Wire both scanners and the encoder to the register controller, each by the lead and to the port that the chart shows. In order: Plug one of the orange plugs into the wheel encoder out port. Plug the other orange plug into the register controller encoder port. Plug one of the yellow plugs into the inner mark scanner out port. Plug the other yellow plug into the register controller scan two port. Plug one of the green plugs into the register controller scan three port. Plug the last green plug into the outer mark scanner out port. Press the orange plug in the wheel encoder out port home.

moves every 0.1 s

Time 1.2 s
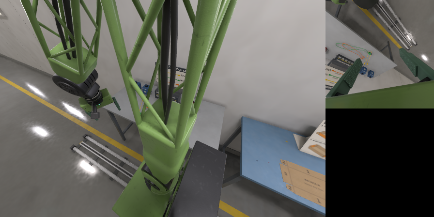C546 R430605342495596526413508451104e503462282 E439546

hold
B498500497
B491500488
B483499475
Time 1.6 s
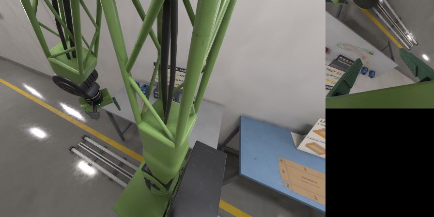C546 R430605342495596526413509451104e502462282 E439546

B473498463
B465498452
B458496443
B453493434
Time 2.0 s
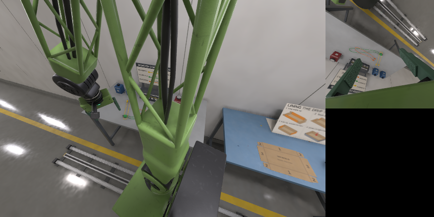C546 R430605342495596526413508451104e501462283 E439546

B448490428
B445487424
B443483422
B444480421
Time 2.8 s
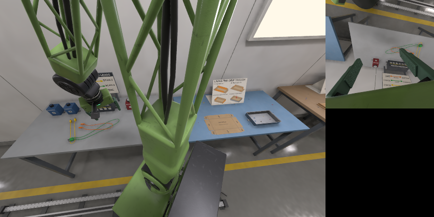C546 R430604342494597526413508451104e500462282 E439546

B471479451
B478483461
B485488473
B493493486
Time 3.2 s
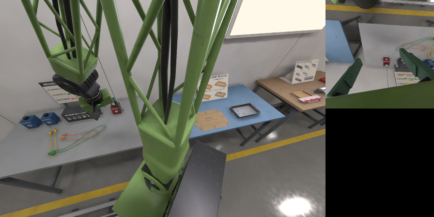C546 R430604342494596526413508451104e502462282 E439546

hold
hold
hold
hold
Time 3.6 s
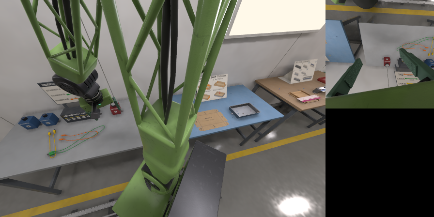C546 R430605342495596526413508451104e503462282 E439546

hold
hold
E502500
E517499
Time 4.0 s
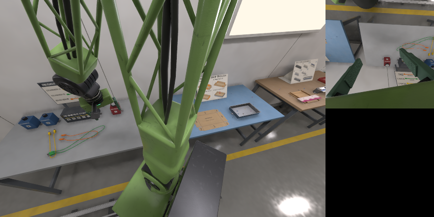C546 R431605342495596526413508451104e503462282 E440546

E546496
E581493
E612490
E631488
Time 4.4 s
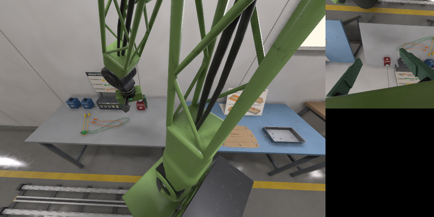C544 R473605358504596526402508483104e521462277 E459544

E636488
E626489
E601491
E565494
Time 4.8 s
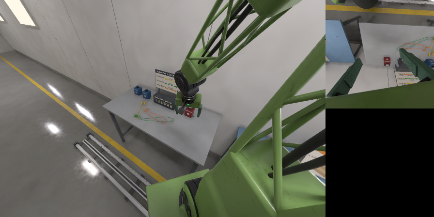C542 R540606354516596521406508534104e543463260 E489542

hold
hold
hold
hold
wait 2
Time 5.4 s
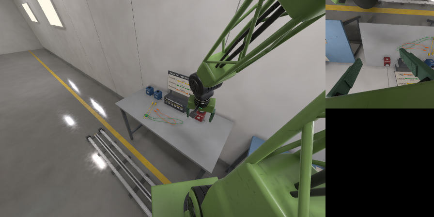C541 R550606350518596520409508540104e545464256 E493541

R494503512500504502500
R488507526499509505460
R483511539499513507460
R480512544499516507460
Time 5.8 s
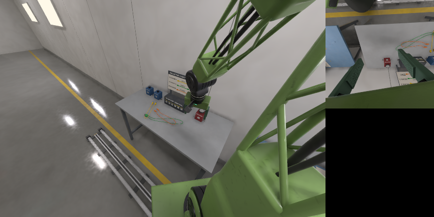C541 R546608357515597517412505548096e544464269 E493541

R478512545500517507460
R478513547500516508460
R479512546500516508466
R479512546501517508500
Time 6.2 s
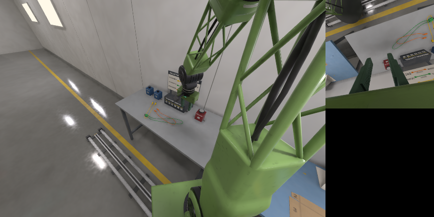C541 R537614379507599513429496570032e541466293 E493541

R479512547501517507500
R479512546501517507500
R479512546501517508500
R480512545501517508500
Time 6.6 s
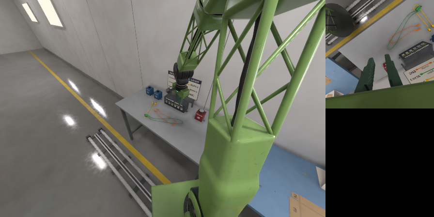C541 R528619399500599513450489586027e538471313 E493541

R480511546501517508500
R479511546501517508500
R479512545501516507500
R480512545501516507500
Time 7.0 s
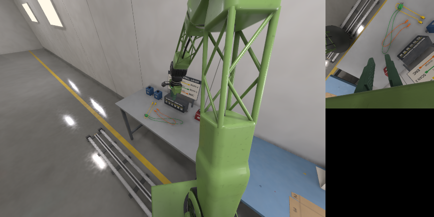C541 R519624418493599514474484595027e535478331 E493541

R480511545501517508500
R480512546501517508500
R480512546501517508500
R479512545501517508500
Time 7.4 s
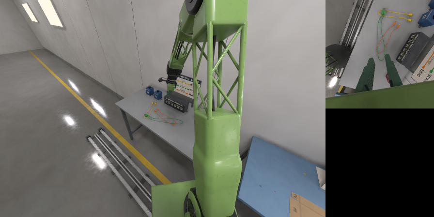C541 R511630438486597518501482598027e532486346 E493541

R480511545501516509500
R480512545501516509500
R481513546501517509500
R480512546501517509500
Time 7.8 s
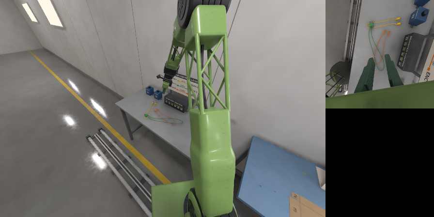C541 R502635457479595522527484595027e529495361 E493541

R480512546501516509500
R480513545500516509500
R480513545500516509500
R481513545500516510500
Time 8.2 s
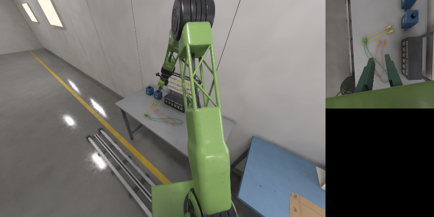C541 R494640477473592527550489586027e525506374 E493541

R481515545500516510500
R482516543500515510500
R485514533500512508500
R491511521500508506500
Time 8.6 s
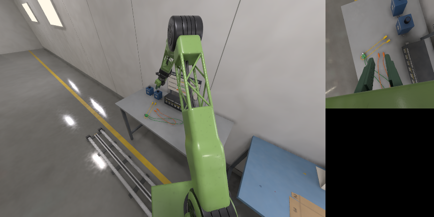C541 R487647494468589533568498573027e523517385 E493541

R496506510500504503500
hold
R499499500
hold
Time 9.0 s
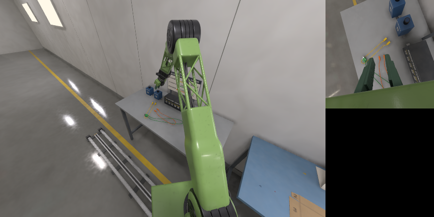C541 R486649497466588534571500571027e522519388 E493541

hold
R501503500
R501507500e500507500
R500512500e500513499
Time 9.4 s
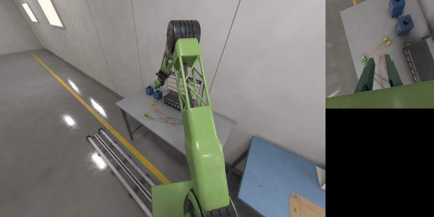C541 R486649497466588534571500571027e522519388 E493541

R499517500e500517499
R500520500e500519500
R500525500e500522502
R500526500e500523502
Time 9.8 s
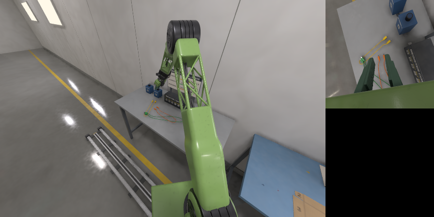C541 R486650497466588534571500571027e522520388 E493541

R500522500e500522501
R500520500e500521500
R500520500e500521500
R500522500e500521500
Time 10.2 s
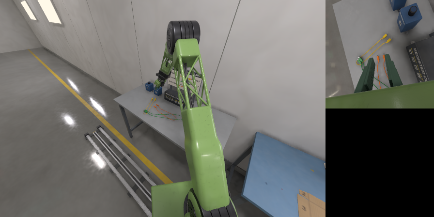C541 R486650497466588534571500571027e522520388 E493541

R500522500e500521500
R500520500e500521500
R500521500e500521500
R500520500e500521500
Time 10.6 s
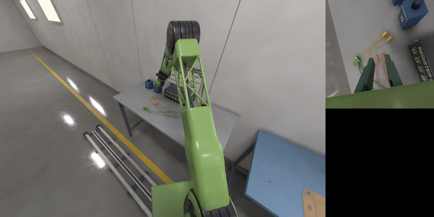C541 R486650497466588534571500571027e522520388 E493541

R500522500e500521500
R500520500e500521500
R500521500e500521500
R500521500e500521500
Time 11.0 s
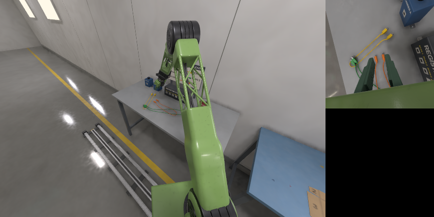C541 R486650497466588534571500571027e522520388 E493541

R500520500e500520499
R500521500e500521500
R500521500e500521500
R500521500e500521500
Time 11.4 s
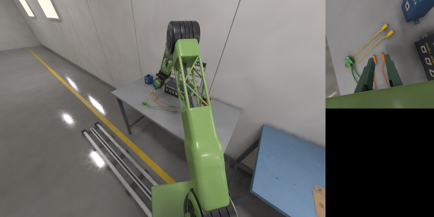C541 R486650497466588534571500571027e522521389 E493541

R500520500e500520499
R500521500e500521500
R500521500e500521500
R500519500e500520499
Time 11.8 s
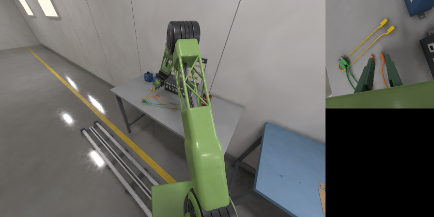C541 R486650497466588534571500571027e522520388 E493541

R500515500e500518497
R500510500e500513498
R500505500e500506499
hold
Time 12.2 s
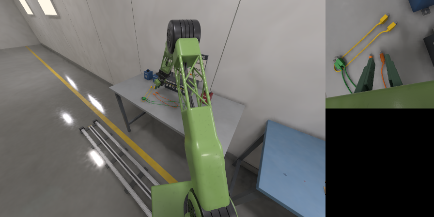C541 R486648497466588534571500571027e522519388 E493541

hold
R500510501501500501500
R500519502502500502500
R500525503502500502500
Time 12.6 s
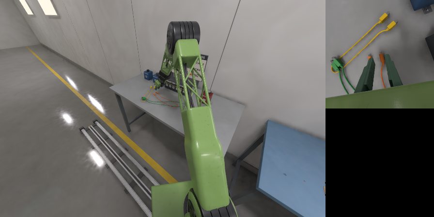C541 R486652497465587535571500571027e522521389 E493541

R499523502502499502500
R499519502
R500516501
R500512500
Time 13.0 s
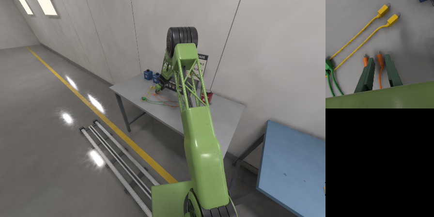C541 R485661498463586536570500571027e522526394 E493541

R500509500
R500505500
R500503500
R500502499
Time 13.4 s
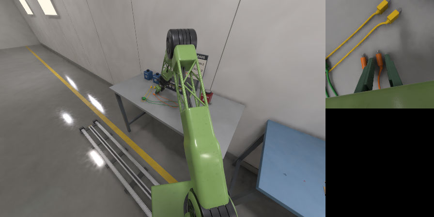C541 R485663498463586536570500571027e522527395 E493541

hold
hold
R500500500500500500473
hold
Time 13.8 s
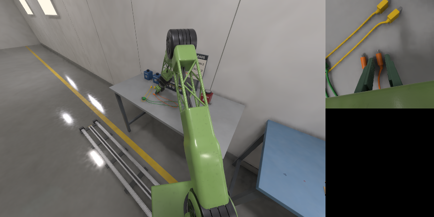C541 R485664498463586536570500571024e522527395 E493541

hold
hold
hold
hold
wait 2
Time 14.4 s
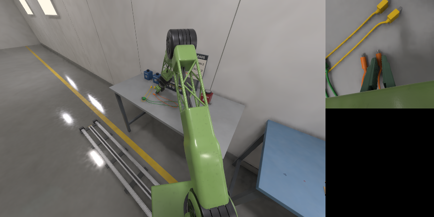C541 R485664498463586536570500571012e522527395 E493541

R500492500
R501484499500501500500
R508481495498504499500
R517484489496508497500
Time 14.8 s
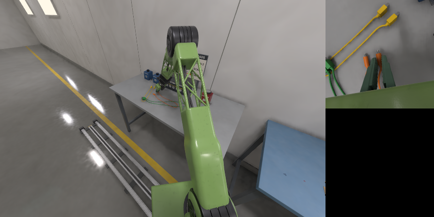C541 R487659497465586536572500570012e523524392 E493541

R527487483494512496500
R534489478493515495500
R538493476492516494500
R538495476493516493500
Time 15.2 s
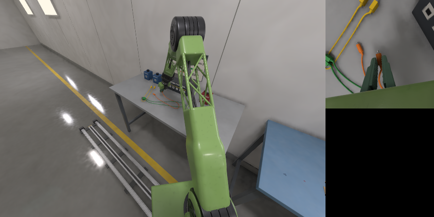C541 R500654488477591534584501554012e526516385 E493541

R539496476494517493500
R539497476496517493500
R539497476497517493500
R540497476498518493500
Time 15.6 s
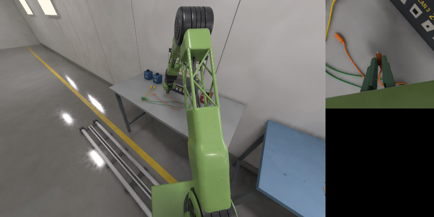C541 R516652478494595531595496532012e530509379 E493541

R541498476499518493500
R540499477500517494500
R539498477501517495500
R539498477502516495500
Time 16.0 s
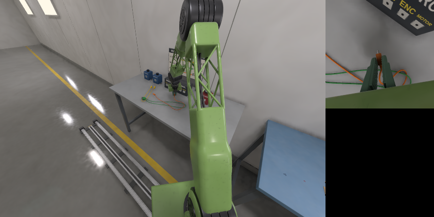C541 R533651468509595531599488507012e534504373 E493541

R539499478503516496500
R540499478504516497500
R540499478505516497500
R539499479505516498500
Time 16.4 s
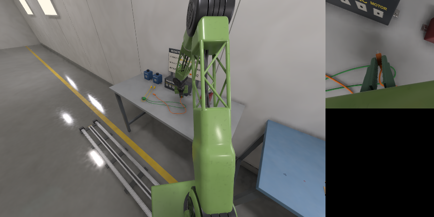C541 R549651458521592533597484483012e539500368 E493541

R538500480506516499500
R539501480506516500500
R540501480507515501500
R540502481507515503500
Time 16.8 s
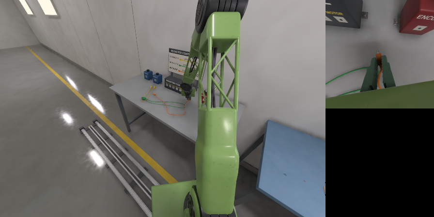C541 R566651450529589536591487460012e547497365 E493541

R539502482507515504500
R541503484507515504500
R543505486507515504500
R537507493505512503500
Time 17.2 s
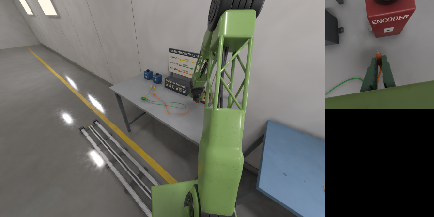C541 R583652443532587538580497441012e557496363 E493541

R528508499503508502500
R515505502
R506502501
hold
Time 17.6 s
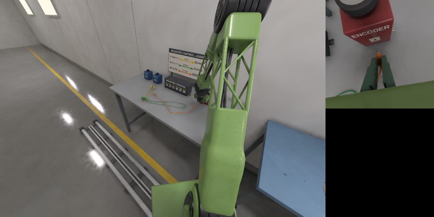C541 R591655442533586539576500435012e562498365 E493541

hold
hold
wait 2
R499500501
hold
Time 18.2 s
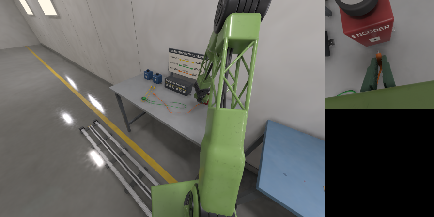C541 R591655442533586538576500435012e561498365 E493541

hold
hold
R501500500
R502499502
R503499504
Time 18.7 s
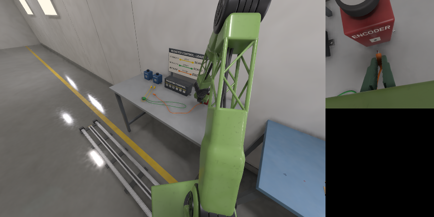C541 R591655443533586538576500435012e562498365 E493541

R504499505
R504500504
R504500504
R503500505
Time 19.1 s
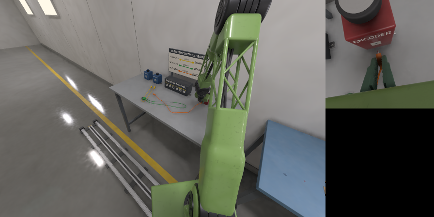C541 R593654445533586538576500435012e563499365 E493541

R503500505
R504500505
R504500505
R504500504
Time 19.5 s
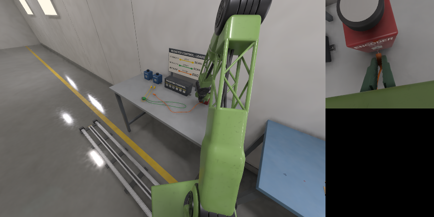C541 R595655447533586538576500435012e564499366 E493541

R503499504
R504499505
R504500505
R504500505
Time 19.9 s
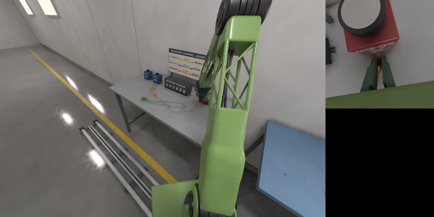C541 R596654448533587538576500435012e564500367 E493541

R505500506
R506500507
R506500508
R506500508
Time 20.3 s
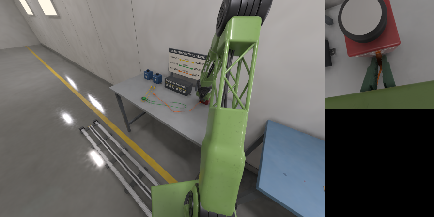C541 R597654450532587538576500435012e565500367 E493541

R507500509
R508500511
R500501501500500500500
R499500499501500499500
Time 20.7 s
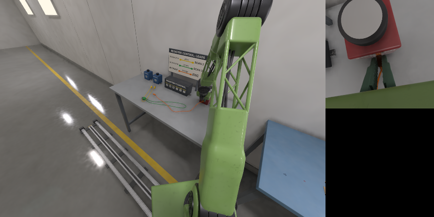C541 R597655450532587537576500435012e565501367 E493541

R499500499
hold
hold
hold
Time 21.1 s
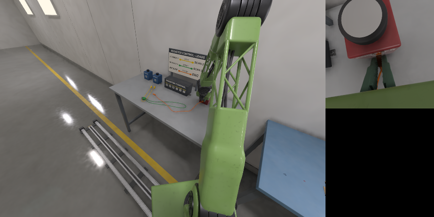C541 R597655450532587538576500435012e565501368 E493541

R499499499500500500515
R499499500
hold
hold
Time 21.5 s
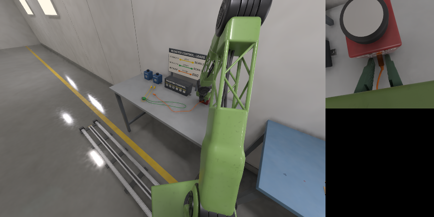C541 R597654450532587538576500435027e565501367 E493541

R499500500
R490494499500499499500
R479486498500496498500
R466483501498491497500
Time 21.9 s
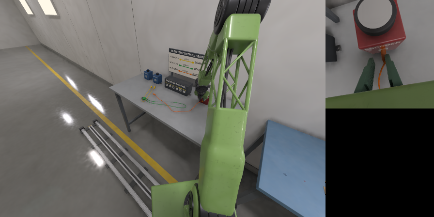C541 R591650450533586539579498438027e562499365 E493541

R458487507495486496500
R453492512493484496500
R453493513492484497500
R454495514492484497500
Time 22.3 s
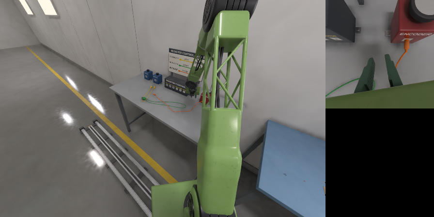C541 R572647455529588537590488458027e551497364 E493541

R454497515493483498500
R453497515494483499500
R454498516494483500500
R454499516494482501500
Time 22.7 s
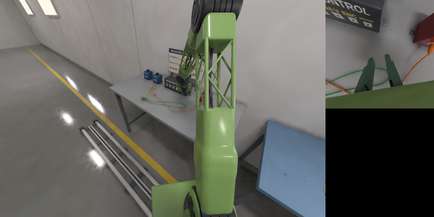C541 R552646462521591535597484483027e542498366 E493541

R454500516494482502500
R454500516495482503500
R453501517496482503500
R453501517497481504500
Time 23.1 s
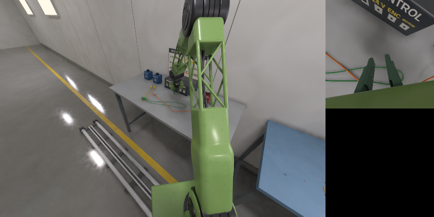C541 R532646469509594532599487510027e535501369 E493541

R453502517498481505500
R455502518499481506500
R455502518500481506500
R455502517501482506500
